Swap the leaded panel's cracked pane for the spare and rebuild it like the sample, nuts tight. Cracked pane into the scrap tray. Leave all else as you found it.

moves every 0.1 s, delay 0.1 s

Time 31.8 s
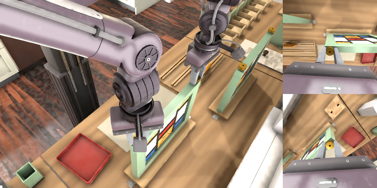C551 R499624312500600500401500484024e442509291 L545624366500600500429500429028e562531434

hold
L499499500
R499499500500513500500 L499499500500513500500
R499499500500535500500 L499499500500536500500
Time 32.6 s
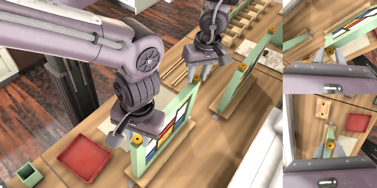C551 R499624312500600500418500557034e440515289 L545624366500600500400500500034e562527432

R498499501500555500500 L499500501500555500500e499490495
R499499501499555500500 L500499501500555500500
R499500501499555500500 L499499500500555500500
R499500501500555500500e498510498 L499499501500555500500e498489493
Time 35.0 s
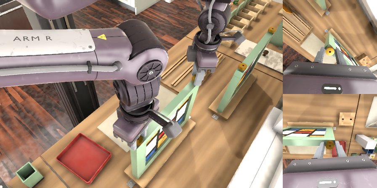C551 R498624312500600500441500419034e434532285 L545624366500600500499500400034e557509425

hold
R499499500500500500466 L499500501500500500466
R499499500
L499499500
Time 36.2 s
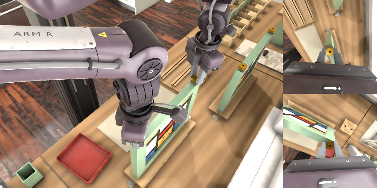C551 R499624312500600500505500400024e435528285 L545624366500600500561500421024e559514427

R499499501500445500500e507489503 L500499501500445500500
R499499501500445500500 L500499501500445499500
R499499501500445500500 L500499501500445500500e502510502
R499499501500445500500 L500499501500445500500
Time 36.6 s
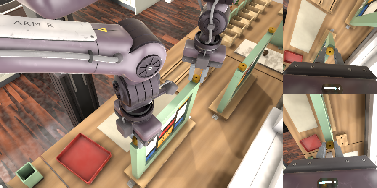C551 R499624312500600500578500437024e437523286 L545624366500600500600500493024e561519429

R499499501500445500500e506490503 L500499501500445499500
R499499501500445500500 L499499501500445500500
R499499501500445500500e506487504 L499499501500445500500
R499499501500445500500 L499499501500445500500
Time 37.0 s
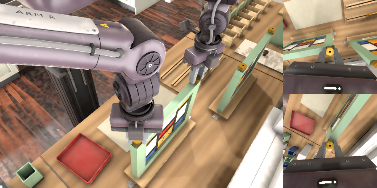C551 R499624312500600500600500506024e438520287 L545624366500600500578500562024e561523431

R499499501500445500500 L499499501500445500500e500507499
R499499501500445500500 L499499501500445500500
R499499501500445500500 L499499501500445500500
R499499501500445500500e504496503 L499499501500445500500e501505498
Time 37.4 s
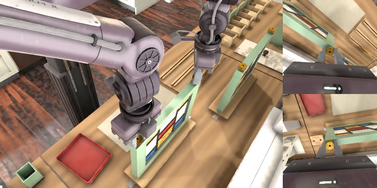C551 R499624312500600500553500585024e440513289 L545624366500600500495500600024e562528433

R499499501500445500500 L499499501500445500500e500498498
R499499501500445500500e503501501 L499499501500445500500
R499499501500445500500 L499499501500445500500e500500498
R499499501500445500500e501503500 L499499501500445500500e501499497
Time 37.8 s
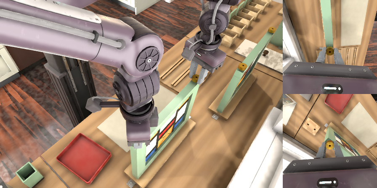C551 R499624312500600500472500596024e441512290 L545624366500600500422500562024e562528433

R499499501500445500500 L499499501500445500500
R499499501500445500500e501503500 L499499501500445500500e500500498
R499499501500445500500 L499499501500445500500e500496497
R499499501500445500500 L499499501500445500500
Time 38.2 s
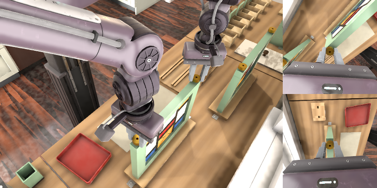C551 R499624312500600500410500543024e441512290 L545624366500600500401500483024e562528433

R499499501500445500500 L499499501500445500500
R500499501500457500500 L499499501500457500500
R499499501500480500500 L499499501500480500500
R499499501500495500500
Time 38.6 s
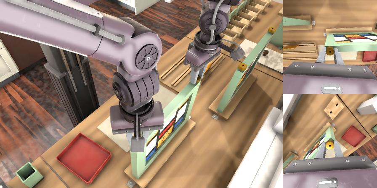C551 R499624312500600500401500484024e443508292 L545624366500600500428500430024e562532433

hold
hold
R499499501500500500510 L499499501500500500510
hold
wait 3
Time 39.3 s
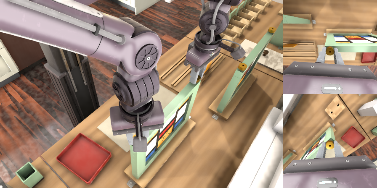C551 R499624312500600500401500483033e443508292 L545624366500600500428500430025e562532434

hold
R499499500500512500500 L499499501500512500500e500495496
R499499500500533500500 L499499501500532500500
R499500500500547500500 L499499500500546500500
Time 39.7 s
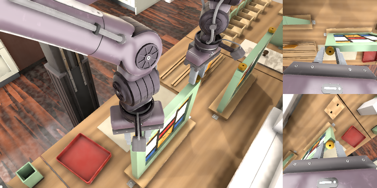C551 R499623312500600500400500498034e442509291 L545624366500600500419500441034e562530433

R499500500500550500500 L499500501500551500500e499492495
R499499501500551500500 L499499501500551500500
R499499501500551500500 L499499501500551500500
R499500501500551500500 L499500501500551500500e499491495
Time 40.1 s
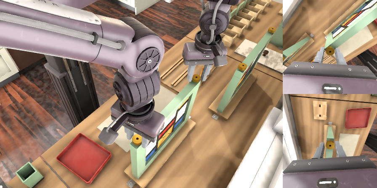C551 R499623312500600500427500568034e439515288 L545624366500600500401500514034e562526432

R499500501500551500500 L499499501500551500500
R499499501499551500500 L499499500500551500500
R499499501499551500500e499509498 L499499501500551500500e498490494
R499500501500551500500 L499500501500551500500
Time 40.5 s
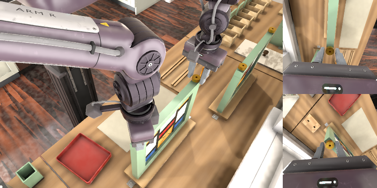C551 R499624312500600500497500600034e438520287 L545624366500600500440499580034e561522430

R499500500500551500500 L499499501500551500500
R499499501500551500500 L499499501500551500500e497489493
R499499501500551500500 L499499501500551500500
R499500501500551500500e499509499 L499499500499551500500
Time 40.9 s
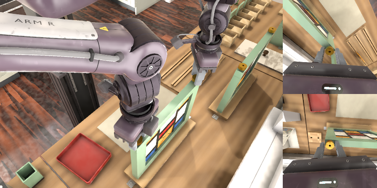C551 R499624312500600500568500573034e436525286 L545624366500600501515499599034e560517428

R499500501500551500500 L499500501499551500500
R499499501499551500500 L499500501500551500500e496488491
R499499501499551500500 L499499501500551500500e497494492
R499500501500551500500e503499501 L499499501500551500500
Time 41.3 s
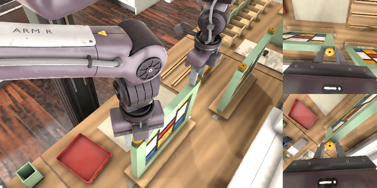C551 R499624312500600500600500503034e435529285 L545624366500600500580500560034e559513426

R499500501500551500500 L499500501500551500500e501504500
R500499501500551500500e501504499 L500499500500551500500
R499499501500551500500e502498501 L500500502500551500500e500501499
R499499501500551500500 L499499501500551500500e501503500
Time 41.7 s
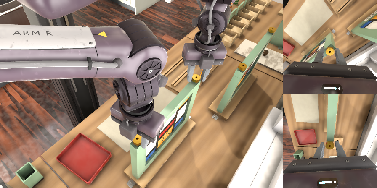C551 R499624312500600500573500431034e435528285 L545624366500600501599500485034e559513426

R499499501500551500500e501503500 L499499501500551500500e501503500
R499500501500539500500e502500501 L499499501500539500500e501505500
R499500501500518500500 L499500501500518500500
R499499501 L499500501
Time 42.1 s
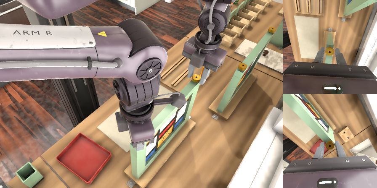C551 R499624312500600500520500402034e435528285 L545624366500600500573500431034e559514427

hold
R499499501500500500500
hold
hold
R499500501500500500466 L499499501500500500466
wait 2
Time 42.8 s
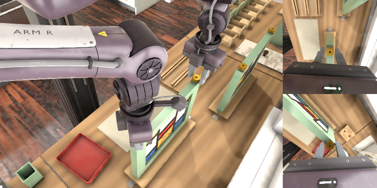C551 R499624312500600500516500401034e435528285 L545624366500600500570500429034e559514427

hold
hold
hold
R499499501500488500500 L499499501500488500500
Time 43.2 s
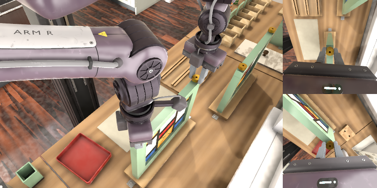C551 R499624312500600500516500401024e435528285 L545624366500600500570500429024e559514427

R499499501500466500500 L499499501499465500500
R499498501500452500500e505491502 L499499500499450500500
R499498501500448500500 L499499500500446500500
R499498500500447500500 L499499500500445500500
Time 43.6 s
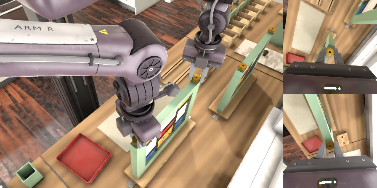C551 R499624312500600500572500431024e436525286 L545624366500600500599500487024e561519429

R499498500500447499500e505488503 L499498500500445500500
R499497500500447499500 L499498500500445500500e501509500
R499497500500447500500 L499498500500445500500
R499497500500448500500 L500498501500445499500
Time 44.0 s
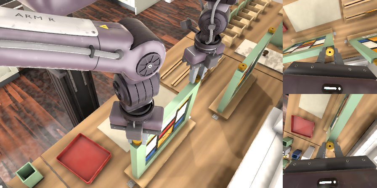C551 R499624312500600500600500505024e438520287 L545624366500600500576500565024e561524431

R499497500500448500500 L500497501500444500500
R499497500500447500500 L500497501500445500500e500507500
R499496500500447500500 L500497501500445499500
R499496500500448500500e506486505 L500497501500445499500e499502499
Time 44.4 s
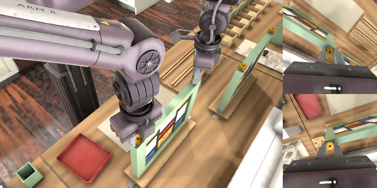C551 R498624312500600500566500576024e439516288 L545624366500600500501500600024e562528432

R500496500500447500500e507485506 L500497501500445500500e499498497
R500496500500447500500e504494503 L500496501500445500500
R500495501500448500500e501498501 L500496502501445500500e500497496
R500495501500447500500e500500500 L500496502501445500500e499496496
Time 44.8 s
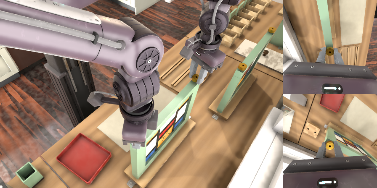C551 R498624312500600500491500600024e441513289 L545624366500600500426500567024e562528433

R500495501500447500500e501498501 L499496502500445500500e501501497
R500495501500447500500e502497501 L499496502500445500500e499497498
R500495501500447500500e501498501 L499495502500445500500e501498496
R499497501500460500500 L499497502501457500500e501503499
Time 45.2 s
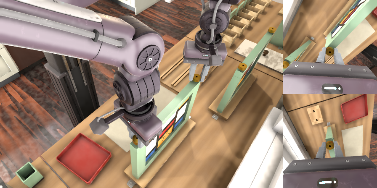C551 R499623312500600500421500561024e441512290 L545623366500600500401500489024e562527433

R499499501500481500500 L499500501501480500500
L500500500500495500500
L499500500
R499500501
